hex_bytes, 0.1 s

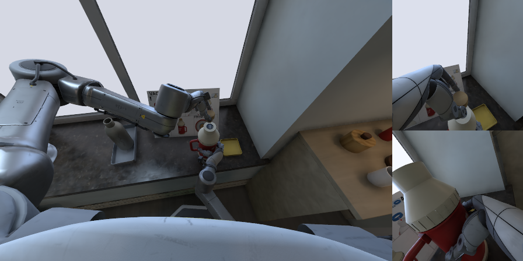R 69 672 386, -35 44 83, 92 1 38, 94, tips 9 -6 133, 26 106 136, 7 104 136, -10 103 132. L 54 422 396, 53 85 0, 1 0 -100, 24, tips 14 -21 134, 17 -73 135, 7 -49 68, -12 -46 60. Base. Head 3 54. Camera 771, 0 81 59, 100 0 0

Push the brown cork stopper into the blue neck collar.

8008008008008008003CF8008008008008008008008008008008008007D780385E800800800EB2800800800800800800800800800800800800800800800800800
